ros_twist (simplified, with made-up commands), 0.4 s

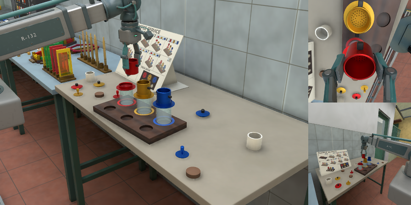R 581 -79 208, 0 -1 -100, -97 -25 1, 51. Base. Camera -68 -1116 585, 54 74 -41, 81 -59 -2

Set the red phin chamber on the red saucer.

twist: {linear: {x: 0.006, y: 0.083, z: -0.093}, angular: {x: 0.01, y: -0.01, z: -0.16}}
gripper: {position: 0.041}
cmd_vel: {linear: {x: 0.000, y: 0.000}, angular: {z: 0.000}}
